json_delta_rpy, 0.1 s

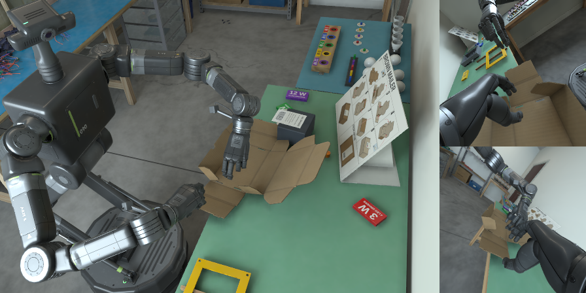R 498 -135 933, 10 44 -89, 21 87 45, 46, tips 15 16 124, 24 77 126, 6 77 125, -10 40 66, -22 39 60. L 546 62 891, -9 -1 -100, -6 100 0, 45, tips 15 -16 125, 24 -77 125, 6 -77 126, -10 -40 66, -21 -39 60. Base. Camera 873 -703 1825, -30 64 -70, 94 34 -9

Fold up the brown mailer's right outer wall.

{"right": {"position": {"x": -3.0, "y": 5.6, "z": -5.4}, "rotation": {"roll": 0.7, "pitch": -0.2, "yaw": -0.8}}, "left": {"position": {"x": 4.2, "y": 18.4, "z": -4.3}, "rotation": {"roll": 0.1, "pitch": 0.2, "yaw": -0.8}}}
